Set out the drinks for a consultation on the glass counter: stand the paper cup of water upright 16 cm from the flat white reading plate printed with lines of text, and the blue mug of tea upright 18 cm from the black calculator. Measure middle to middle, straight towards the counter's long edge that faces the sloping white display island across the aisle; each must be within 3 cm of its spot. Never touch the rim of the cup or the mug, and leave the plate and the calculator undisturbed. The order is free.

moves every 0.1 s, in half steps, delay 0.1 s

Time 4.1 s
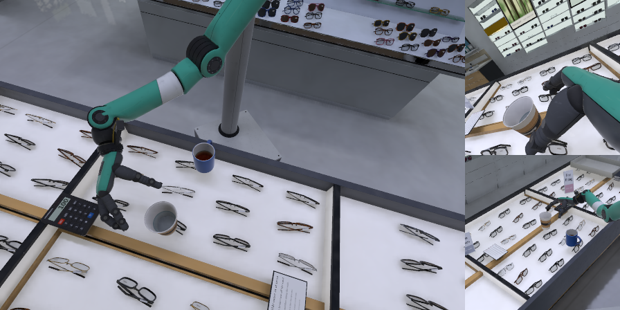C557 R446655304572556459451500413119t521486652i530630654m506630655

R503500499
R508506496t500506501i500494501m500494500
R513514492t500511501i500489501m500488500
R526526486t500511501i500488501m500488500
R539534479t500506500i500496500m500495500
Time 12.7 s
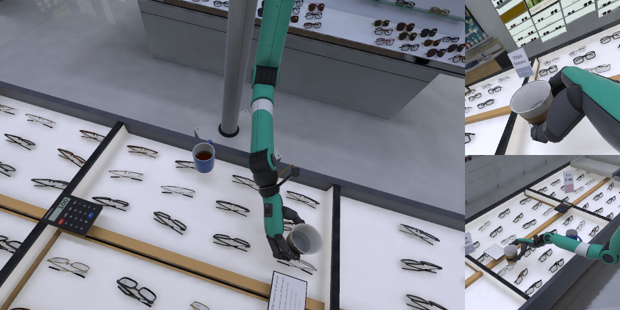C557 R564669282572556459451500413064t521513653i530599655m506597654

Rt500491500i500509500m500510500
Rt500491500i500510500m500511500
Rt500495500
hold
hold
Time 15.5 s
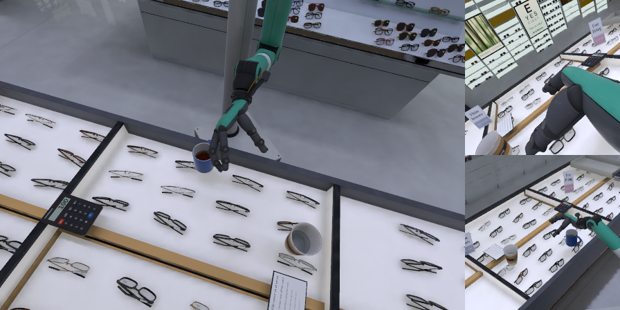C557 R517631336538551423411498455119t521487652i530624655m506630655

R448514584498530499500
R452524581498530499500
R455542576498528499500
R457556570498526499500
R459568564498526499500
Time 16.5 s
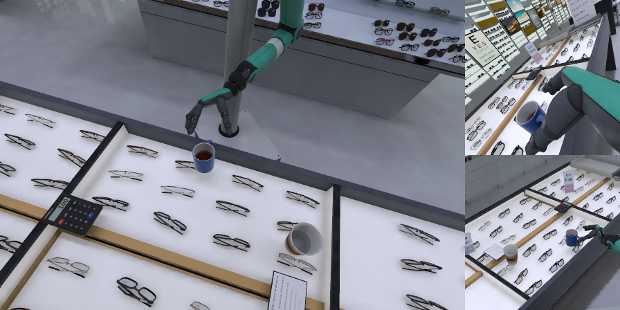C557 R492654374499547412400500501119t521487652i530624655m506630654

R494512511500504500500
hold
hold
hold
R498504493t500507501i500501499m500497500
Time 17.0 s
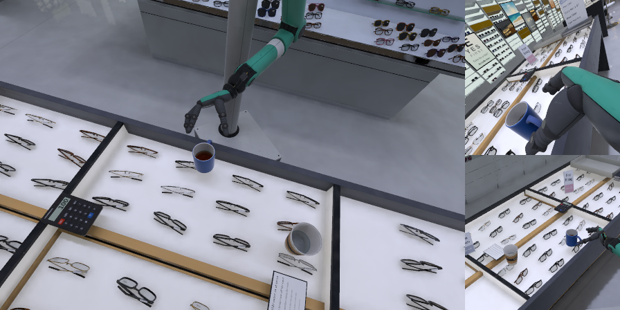C557 R490658377495547412400500506119t521487652i530624655m506630654

R497508484t500509501i500496499m500492500
R499514472t500508501i500493499m500488500
R498520461t500506500m500489500
R496526448t500505500i500499499m500495500
R495530439t500503500i500499500
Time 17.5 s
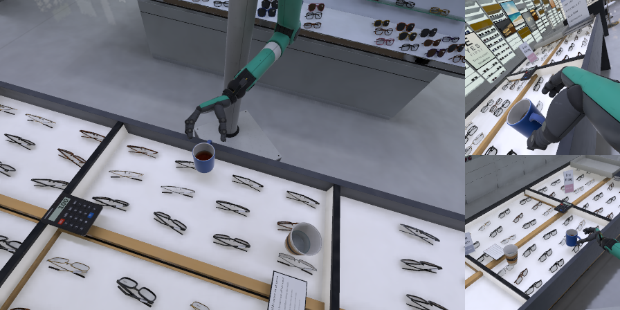C557 R489661371495547412400500506101t521496653i529617655m506619654

R496530442t500509501i500494501m500497500
R498526451t500501500i500499500m500498500
R498520461m500499500
R499514472
R499508485
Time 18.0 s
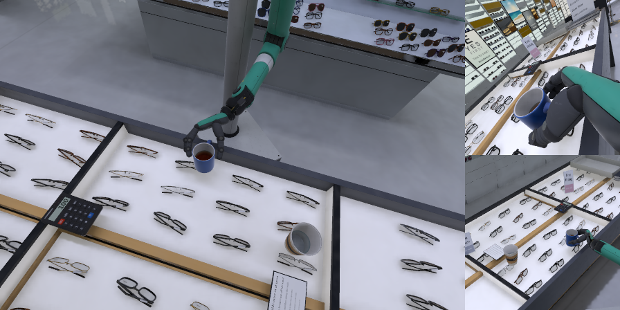C557 R488668357495546412400500506093t521502653i529615655m506616654

R501506492t500499500
R501502496
hold
Rt500503500i500497500m500497500
Rt500505500i500495500m500495500
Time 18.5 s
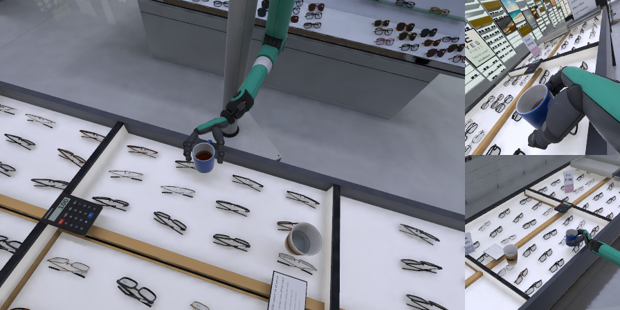C557 R488670354495547412400500506095t521500653i530616655m506616654

Rt500505500i500495500m500495500
Rt500505500i500495500m500495500
Rt500505500i500495500m500495500
Rt500505500i500495500m500495500
Rt500504500i500495500m500495500
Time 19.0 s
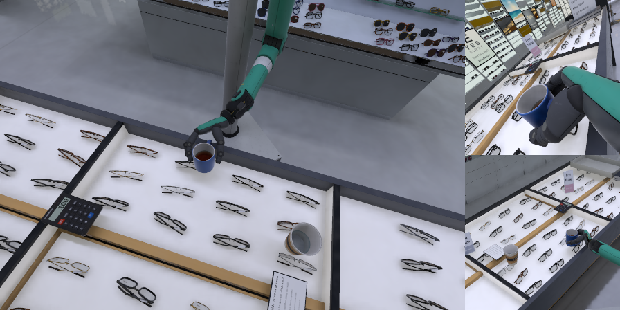C557 R488670354495547412400500506080t521508653i529608654m506608654

Rt500504500i500495500m500495500
Rt500504500i500499500m499500500
R500500500t500501500m499500500
Rt500509500i500494500m500497500
Rt501518499i500488499m501493499
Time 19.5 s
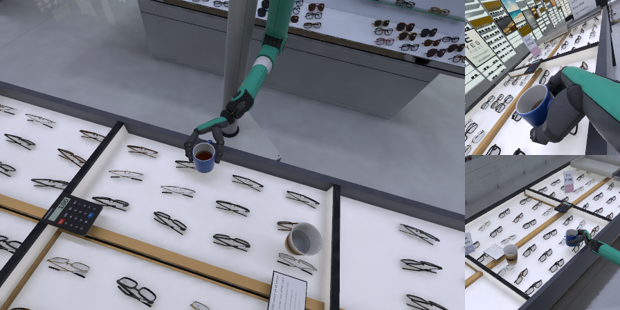C557 R488670354495547412400500506074t521510653i529605654m505606655

Rt501524498i500484499m501491499
hold
Rt501525498i500483499m500490499
Rt501525497
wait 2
R500494500
R500488500
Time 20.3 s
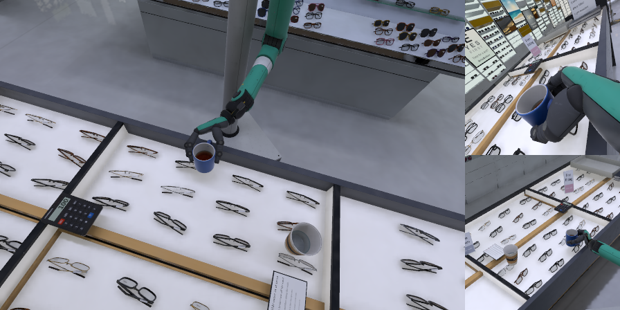C557 R488670354495547412400500506070t522512653i530602655m506604655

R500476500
R500466500
R500464500
R500464500
R500472500
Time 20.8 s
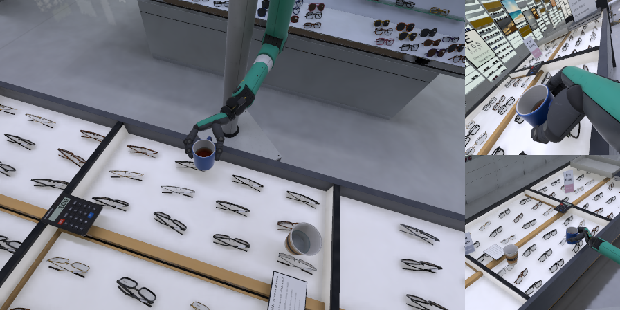C557 R488664354495547412400500506070t520513653i530602655m506604655

R500484500
R500492500t504525497
hold
hold
R494498500
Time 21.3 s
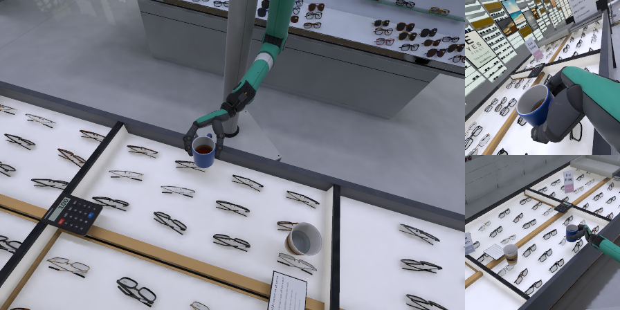C557 R488660354495547412400500506070t520513653i530603655m506604655

R485498499
R475496500
R463496498
R449498495
R438498496
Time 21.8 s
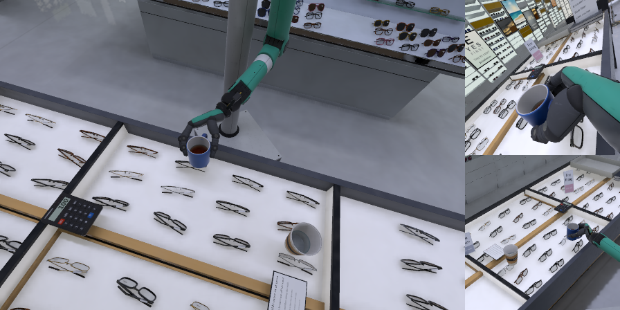C557 R483660354495547412400500505070t521513653i530603655m506604655

R427498496
R419496496
R415496495
R415496495
R415498495t504525497i499484498
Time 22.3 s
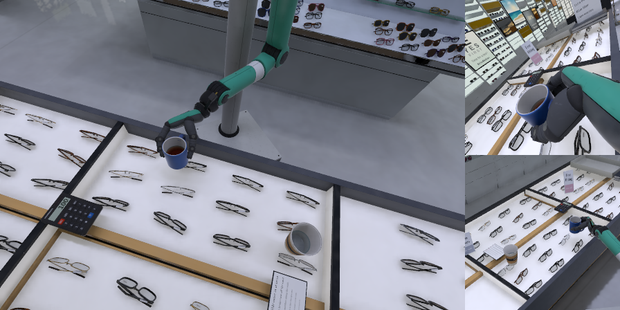C557 R462660352496546412400500505070t521513653i530603655m506604655

R415498495502502501500
R415498495
R417498495
R417500495
R415502495
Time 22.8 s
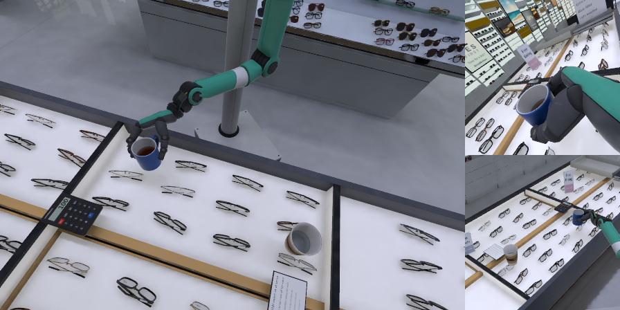C557 R438660349496547412400500505070t522513653i529603654m505604655

R415502495
R417504495
R419506496
R422510495
R430512495
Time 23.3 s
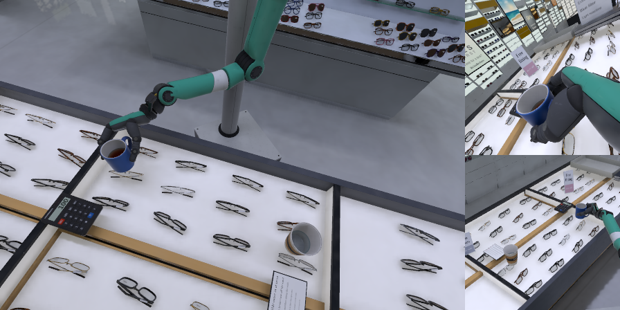C557 R415661347496547412400500505070t522513653i529603654m505604655

R442516495
R456518498
R466518499
R479518499
R490516499
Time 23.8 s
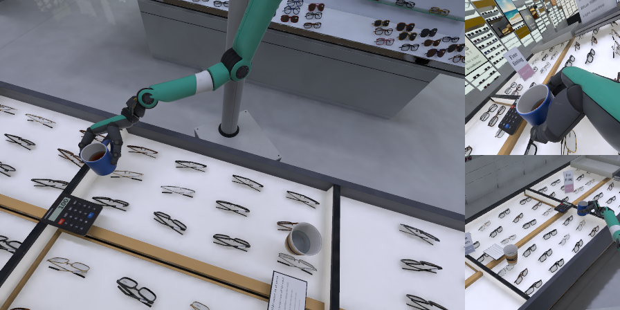C557 R400666346496547412400500505070t522513653i529603654m505604655

R496512501
R500506500
R500504500
hold
R500500500
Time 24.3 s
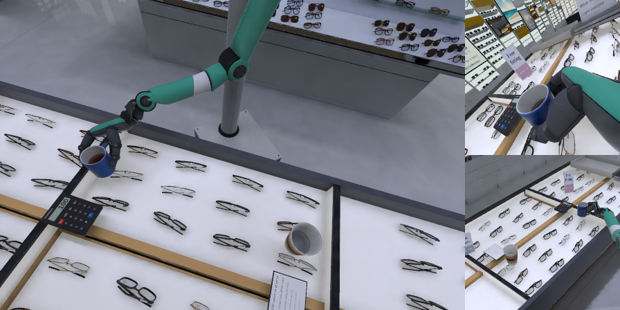C557 R398670346495547412400500506070t522513653i529603654m505604655

hold
Rt501525497
hold
Rt501519498i500488499m501493498
Rt501506500i500496500m500498500
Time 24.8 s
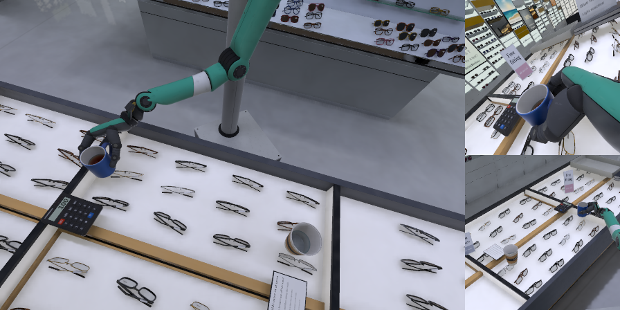C557 R398670346495547412400500506070t522513653i529603654m505604655

Rt501500500i500501500m500501500
R500500500t501499500i500501500m500501500
Rt500499500i500502500m500502500
Rt500498500i500502500m500502500
Rt500495500i500506500m500506500
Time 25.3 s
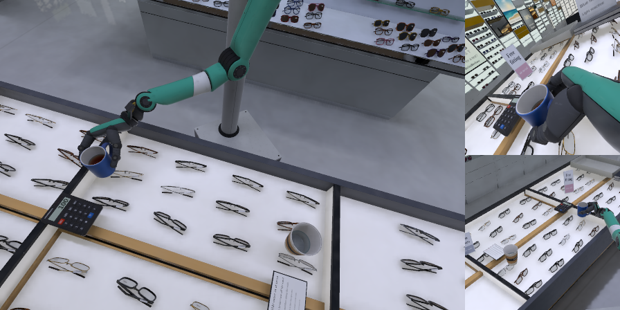C557 R398670346495547412400500506075t522510653i529605655m505606655

Rt500493500i500507500m500506500
Rt500495500
Rt500498500
R501500503t500498500i500502500m500502500
R500498506t500493500i500507500m500508500
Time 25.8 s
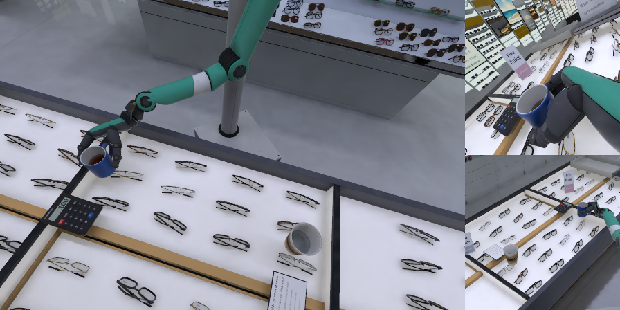C557 R398670346495547412400500506088t522504653i529612655m505612655

R500494513t500488500i500511500m500513500
R502486526t500485499i501516499m500516500
R505476542
R505464559
R504454569
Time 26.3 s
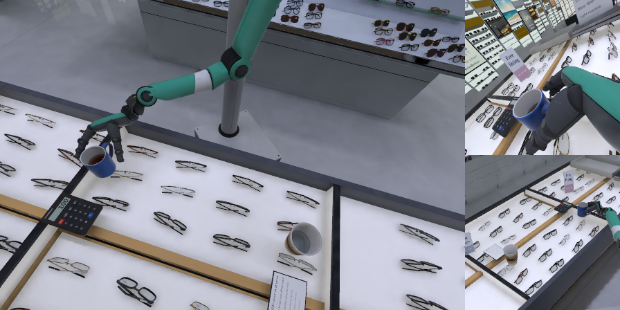C557 R398667352495547412400500506119t521488652i530630654m505629655

R505442571i500501500
R506434570
R505434561
R503442547
R502458530
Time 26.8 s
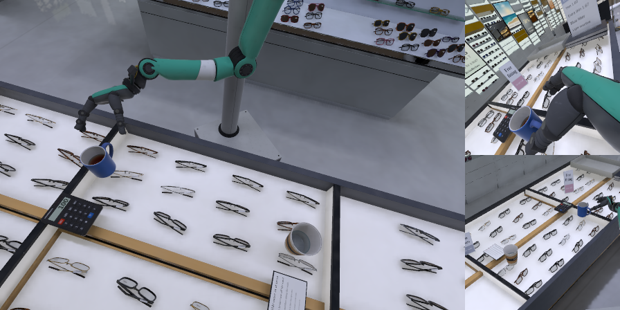C557 R400651371494547412400500506119t522486652i530630654m505630655

R501472517
R500486506
R499496502
hold
hold
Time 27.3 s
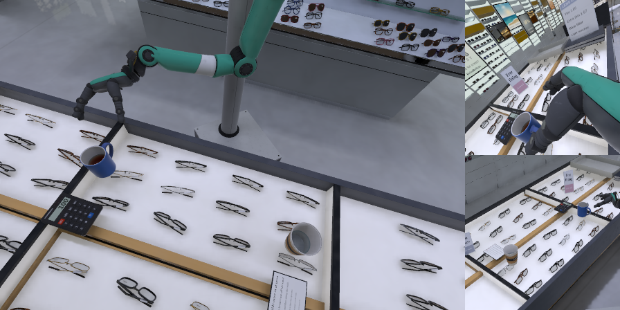C557 R400644375495547412400500506119t522486652i530630653m505630655

hold
hold
hold
hold
hold
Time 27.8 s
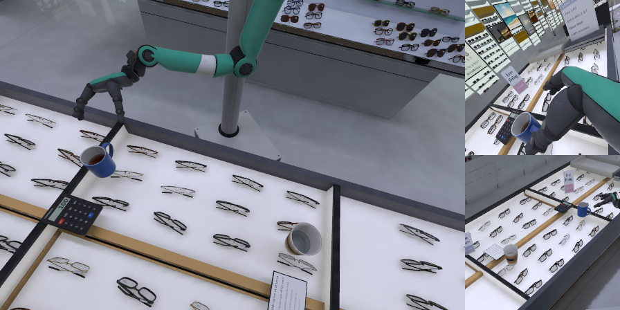C557 R400644375495547412400500506119t522486652i530630653m505630655

hold
hold
hold
hold
hold
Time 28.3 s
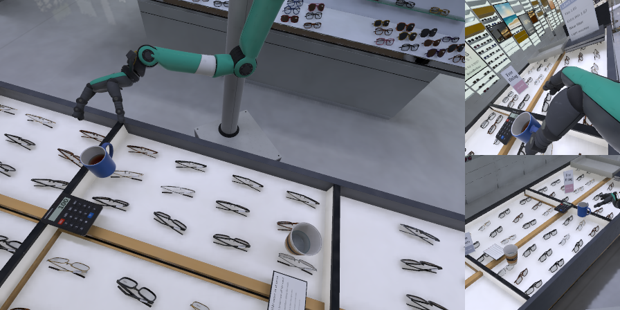C557 R400644375495547412400500506119t522486652i530630653m505630655

done
